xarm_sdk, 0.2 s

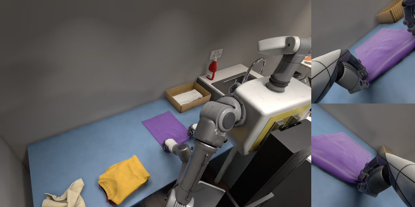R 381 44 32, 22 4 -98, 96 18 22, 9, tips 17 39 134, 25 64 135, 7 65 135, -12 65 131. L 332 250 32, 22 3 -97, -97 -11 -22, 11, tips 16 -36 135, 24 -64 135, 7 -64 135, -11 -64 131. Base. Camera -290 675 1081, 68 -33 -66, -39 -92 5
right.set_servo_cartesian([381.2, 44.3, 32.3, 167.3, 0.1, 100.4])
right.set_gripper_position(75)
right.move_thumb(16.7, 38.8, 133.8)
right.move_index(24.7, 63.9, 135.3)
right.move_middle(6.7, 64.5, 135.3)
right.move_ring(-11.6, 64.7, 131.4)
left.set_servo_cartesian([332.0, 250.4, 32.1, -167.0, 0.3, -83.4])
left.set_gripper_position(91)
left.move_thumb(16.1, -36.3, 134.8)
left.move_index(24.4, -63.5, 135.3)
left.move_middle(6.7, -63.7, 134.9)
left.move_ring(-11.4, -64.1, 131.4)
base.move(0.0, 0.0, 0.0)

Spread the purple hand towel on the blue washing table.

right.set_servo_cartesian([377.2, 44.2, 32.3, 171.1, 0.2, 100.5])
right.set_gripper_position(174)
right.move_thumb(15.2, 31.5, 134.3)
right.move_index(24.7, 68.4, 135.4)
right.move_middle(6.7, 67.9, 135.3)
right.move_ring(-11.6, 67.8, 131.2)
left.set_servo_cartesian([327.6, 249.6, 32.5, -170.9, 0.3, -83.4])
left.set_gripper_position(133)
left.move_thumb(15.7, -34.6, 133.8)
left.move_index(24.6, -65.3, 134.8)
left.move_middle(6.7, -65.8, 135.2)
left.move_ring(-11.4, -66.9, 131.5)
